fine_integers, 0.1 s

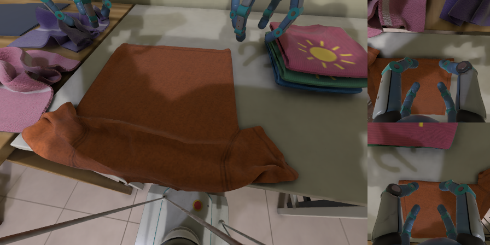R 449 -74 106, 0 0 -100, -77 64 0, 55, tips 0 -34 124, 34 0 123, 0 34 123, -34 0 123. L 453 258 108, 0 1 -100, 69 73 0, 55, tips 0 34 123, 34 0 123, 0 -34 123, -34 0 123. Base. Head 9 57. Camera 146 10 227, 53 8 -84, 15 -99 0
44882,-7428,10573,13376,-28420,-58,5480,0,-3399,12350,3424,0,12296,0,3421,12345,-3405,0,12320,45263,25828,10769,-11584,-29123,-93,5544,0,3435,12312,3416,0,12291,0,-3449,12343,-3413,0,12325,0,0,0,1508,10017

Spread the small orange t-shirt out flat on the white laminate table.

46851,-6873,9971,12991,-28577,-59,5469,0,-3408,12348,3409,0,12375,0,3437,12341,-3399,0,12315,46773,25720,10071,-11520,-29150,-94,5548,0,3481,12309,3399,0,12285,0,-3461,12337,-3427,0,12320,0,-1,1,1507,10011
